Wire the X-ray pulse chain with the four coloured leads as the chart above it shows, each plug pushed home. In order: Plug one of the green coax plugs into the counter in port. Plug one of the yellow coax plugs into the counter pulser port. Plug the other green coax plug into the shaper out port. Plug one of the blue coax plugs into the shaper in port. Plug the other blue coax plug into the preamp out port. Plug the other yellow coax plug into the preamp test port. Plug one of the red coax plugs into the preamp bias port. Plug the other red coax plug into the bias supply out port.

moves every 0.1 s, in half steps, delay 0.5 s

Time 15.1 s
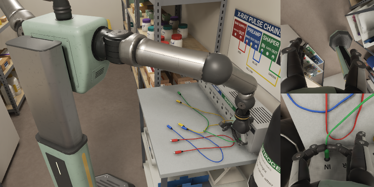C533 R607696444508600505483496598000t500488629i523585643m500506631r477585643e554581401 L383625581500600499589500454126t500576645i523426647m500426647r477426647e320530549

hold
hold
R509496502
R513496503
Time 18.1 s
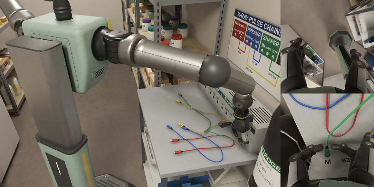C533 R608694444513599506483496598021t500480629i523600632m500518630r477600632e552580398 L383625581500600499589500454126t500576645i523426647m500426647r477426647e320530549

hold
hold
R497494500
R491480498
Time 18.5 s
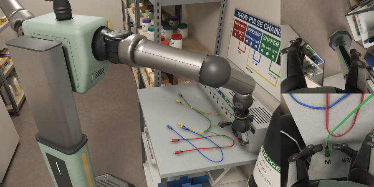C533 R608694444513599506483496598022t500480629i523600631m500519631r477600631e552580398 L383625581500600499589500454126t500576645i523426647m500426647r477426647e320530549

R480466496
R459452503500494500500
R442448515500484500500
R441466547499464502500
R445486581500444503500
R452498598500436503500
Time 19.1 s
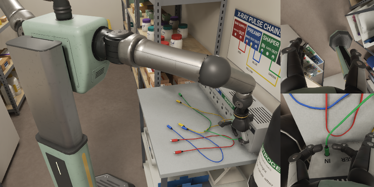C533 R607692444513599506483496598022t500479629i523600631m500519631r477600631e552580397 L383625581500600499589500454126t500576645i523426647m500426647r477426647e320530549

R452500600500434503500
R450500596499434504500
R449498595500434503500
R449496598500434503500
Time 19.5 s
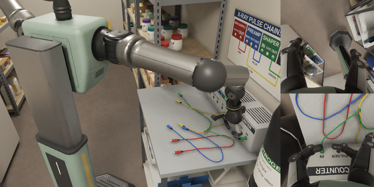C533 R597683448512599508469496595022t500479629i523600631m500519631r477600631e547579391 L383625580500600499589500454126t500576645i523426647m500426647r477426647e320530549

R449496598499434502500
R452498598499434502500
R452500598499434502500e532500598
R452504598499436502500e527494607
